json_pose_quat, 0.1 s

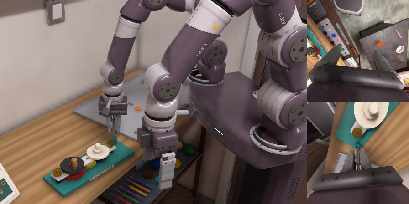R 375 -239 89, -4 -10 -99, 95 -32 0, 19. L 379 168 232, 0 0 -100, 0 100 0, 94. Base. Camera 623 717 743, -33 -81 -48, -93 36 5
{"right": {"position": [0.375, -0.239, 0.089], "rotation": [0.030, 0.812, 0.582, -0.045], "gripper": 0.019}, "left": {"position": [0.379, 0.168, 0.232], "rotation": [0.002, 0.000, -1.000, -0.001], "gripper": 0.094}, "base": [0.000, 0.000, 0.000]}

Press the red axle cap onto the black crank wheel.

{"right": {"position": [0.375, -0.241, 0.124]}, "left": {"position": [0.378, 0.169, 0.233], "rotation": [0.001, 0.000, -1.000, 0.000]}}
